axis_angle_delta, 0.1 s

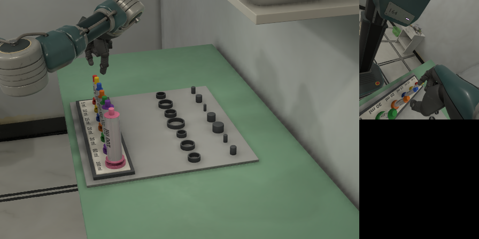R 425 -56 220, -7 11 -99, -60 79 13, 25, tips 15 20 125, 15 75 126, 6 44 74, -10 40 66, -21 39 60. Camera 590 -1511 805, 3 89 -46, 100 -4 -2

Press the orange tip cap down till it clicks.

position: -2.7 -0.6 3.5; rotation: -0.40 0.88 -0.25 0.2; gripper: 4.8; thumb: 0.0 -1.8 0.0; index: 0.0 1.6 0.0; middle: 0.0 0.0 0.0; ring: 0.0 0.0 0.0; little: 0.0 0.0 0.0
